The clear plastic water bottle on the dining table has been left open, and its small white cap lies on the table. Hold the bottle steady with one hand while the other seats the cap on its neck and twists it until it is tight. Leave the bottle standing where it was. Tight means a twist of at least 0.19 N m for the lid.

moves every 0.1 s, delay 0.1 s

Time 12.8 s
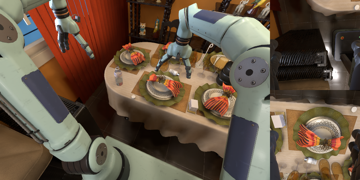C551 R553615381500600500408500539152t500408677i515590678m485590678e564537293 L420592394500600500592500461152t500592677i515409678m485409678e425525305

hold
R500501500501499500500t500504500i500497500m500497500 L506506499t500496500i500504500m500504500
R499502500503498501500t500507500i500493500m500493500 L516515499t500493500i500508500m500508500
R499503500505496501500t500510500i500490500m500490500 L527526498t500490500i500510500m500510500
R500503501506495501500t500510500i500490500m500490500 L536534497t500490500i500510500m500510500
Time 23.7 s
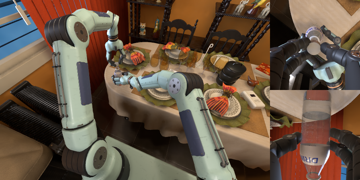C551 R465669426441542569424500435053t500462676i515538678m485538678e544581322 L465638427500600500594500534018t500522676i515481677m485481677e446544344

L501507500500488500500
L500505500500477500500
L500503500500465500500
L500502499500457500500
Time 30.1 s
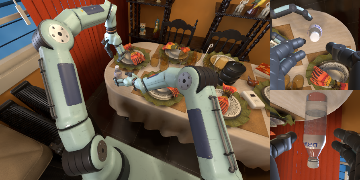C551 R475661415441542569424500435079t500449676i515550678m485550678e552565316 L464622427500600500415500553046t500535676i515467678m485467678e431548344

R518488480
R511493488
hold
hold
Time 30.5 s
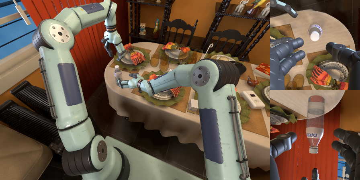C551 R481657407441542569424500435079t500449676i515550678m485550678e556559313 L464622427500600500415500553046t500535676i515467678m485467678e431548344

hold
hold
hold
hold
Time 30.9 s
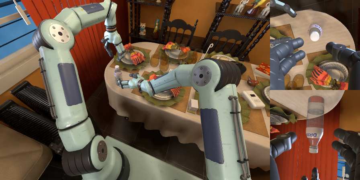C551 R481657407441542569424500435079t500449676i515550678m485550678e556559313 L464622427500600500415500553046t500535676i515467678m485467678e431548344

hold
hold
hold
hold
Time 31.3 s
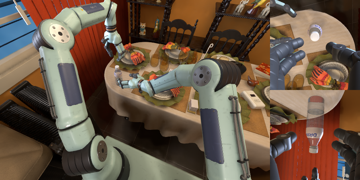C551 R481657407441542569424500435079t500449676i515550678m485550678e556559313 L464622427500600500415500553046t500535676i515467678m485467678e432548344

done
